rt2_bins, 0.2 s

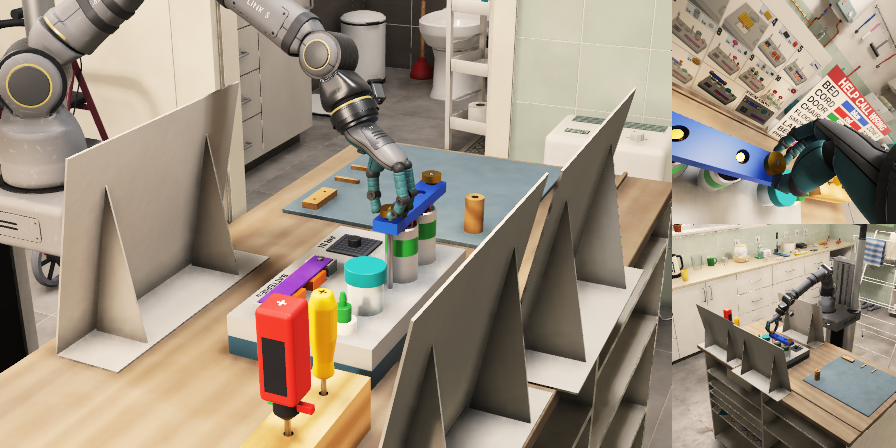R 626 28 180, 0 1 -100, 91 -41 0, 19, tips 4 24 103, 21 58 106, 4 54 105. Base. Camera 1129 -1123 689, -42 82 -39, 89 45 -1

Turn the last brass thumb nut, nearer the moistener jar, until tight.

0 128 128 128 128 128 128 182 128 125 128 128 131 128 128 130 128 128 128 128
